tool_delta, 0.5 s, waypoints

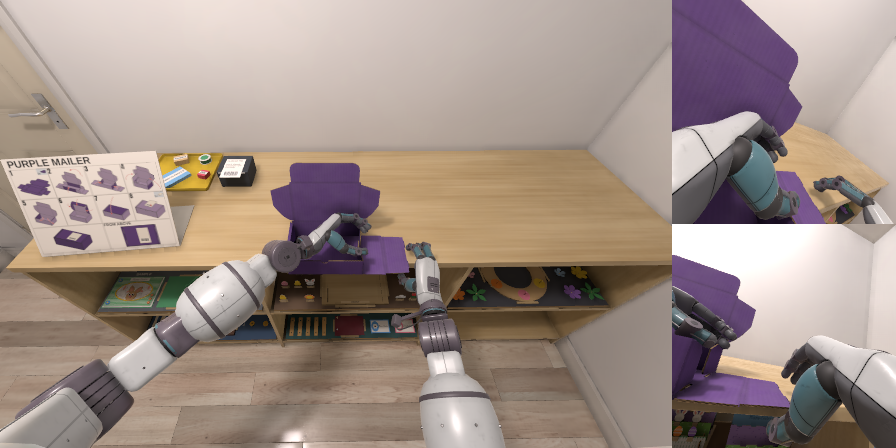R 220 703 467, -17 63 76, 31 -70 65, 71, tips 22 12 153, 29 104 154, 6 103 155. L 82 631 506, 91 41 -5, -12 16 -98, 60, tips 21 -17 153, 30 -98 154, 6 -98 155. Base. Head 0 48. Camera 712, 0 75 67, 100 0 0

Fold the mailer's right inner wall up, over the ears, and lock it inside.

R516532480507508512501t500500500m500501499 L492504505500500502491t500494500i500504500m500501500
